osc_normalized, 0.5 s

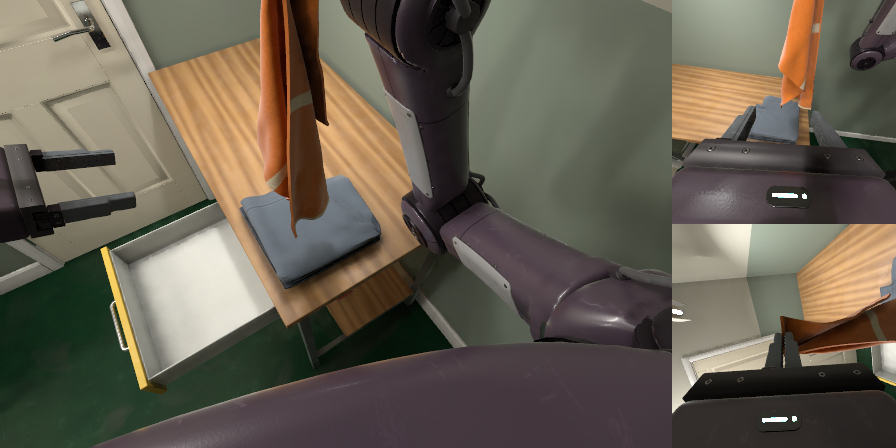R 518 -79 1465, 91 0 -40, -40 0 -91, 3. L 466 194 1245, 34 -85 -40, -93 -37 0, 80. Base. Head -14 57. Camera 123 -15 1575, 52 -14 -84, -25 -97 0

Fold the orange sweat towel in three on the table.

[0.108, -0.032, -0.047, -0.345, -0.197, 0.190, 0.95, 0.000, 0.000, 0.000, 0.000, 0.000, 0.000, -0.45, 0.000, 0.000, 0.000, 0.000, 0.000]
